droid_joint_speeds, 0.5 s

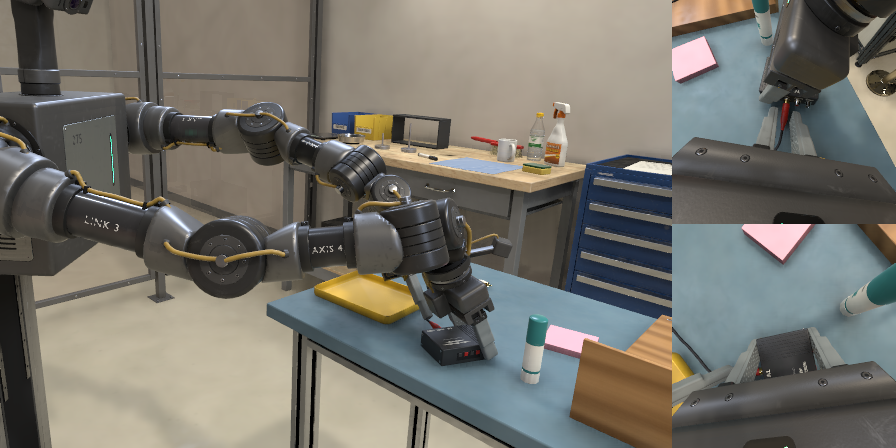R joints 72 8 -10 35 -66 -67 49, 793 -221 21, 43 15 -89, 32 -95 0, 65. L joints 96 -15 -126 36 -20 27 97, 738 -162 41, 34 -60 -72, -93 -32 -18, 19. Torso joints 626. Camera 553 -977 410, 2 96 -27, 100 -1 4

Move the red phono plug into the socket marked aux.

[0.00, 0.00, 0.00, 0.00, 0.00, 0.00, 0.00, 0.50, -0.11, -0.09, -0.04, -0.20, 0.01, 0.05, -0.02, 0.83, 0.000]
